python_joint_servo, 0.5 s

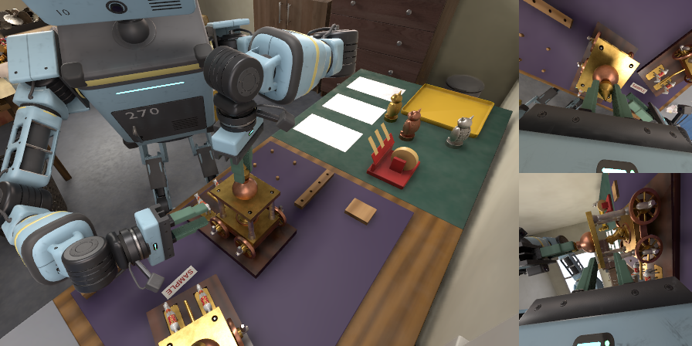R joints 92 19 -58 74 131 -68 15, 530 53 928, -33 93 -18, 8 -16 -98, 30. L joints 137 35 -86 99 -76 100 -67, 504 158 1000, 0 0 -100, 74 -67 0, 24. Torso joints 338. Base. Camera 911 78 1399, -69 19 -70, 30 95 -3
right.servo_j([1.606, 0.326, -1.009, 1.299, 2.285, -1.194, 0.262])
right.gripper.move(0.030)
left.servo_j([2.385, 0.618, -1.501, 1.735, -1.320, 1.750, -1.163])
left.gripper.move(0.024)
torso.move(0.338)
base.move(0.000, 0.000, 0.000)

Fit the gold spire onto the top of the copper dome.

right.servo_j([1.537, 0.236, -0.946, 1.223, 2.362, -1.183, 0.191])
left.servo_j([2.336, 0.612, -1.436, 1.732, -1.352, 1.795, -2.252])
left.gripper.move(0.000)
torso.move(0.337)
